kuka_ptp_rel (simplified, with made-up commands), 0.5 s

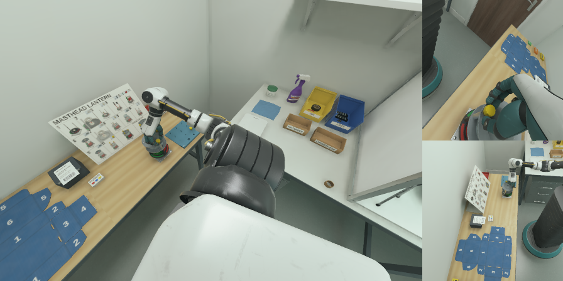R joints 18 42 92 79 -98 -69, 425 -367 974, 0 0 -100, 19 98 0, 22, tips 16 28 124, 24 65 125, 6 65 125, -10 41 65, -22 39 59. Torso joints 460. Base. Head -69 54. Camera 17 -74 1553, 22 -55 -81, -93 -37 0

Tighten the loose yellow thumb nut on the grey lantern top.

PTP_REL {A1 -16.00, A2 8.14, A3 15.59, A4 -7.88, A5 26.84, A6 36.17}
GRIP(0.0)
SET_thumb({thumb_x 5.4, thumb_y 38.0, thumb_z -19.2})
SET_index({index_x -2.9, index_y -19.5, index_z -8.3})
SET_middle({middle_x -1.4, middle_y -19.0, middle_z -9.8})
SET_ring({ring_x 0.0, ring_y 0.0, ring_z -2.4})
SET_little({little_x 0.9, little_y -0.4, little_z -1.9})
